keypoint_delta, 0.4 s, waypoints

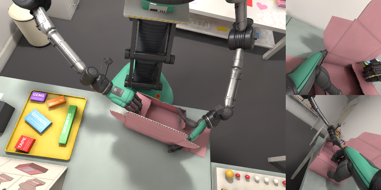R 30 698 278, 39 91 -16, 84 -42 -34, 36, tips 15 22 125, 21 72 126, 4 74 126, -12 72 122, -27 74 109. L 197 711 184, -88 38 28, 24 -15 96, 96, tips 18 37 105, 24 -129 110, 4 -141 113, -16 -136 106, -35 -120 90. Base. Camera 1524, 9 90 42, 99 -10 0

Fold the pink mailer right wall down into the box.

R514502493478502511474517512t500500500i500500500m500498499l500500500 L500506502500500500500498500t492499500i500501501m500500500r500500500l497500500 B500500500
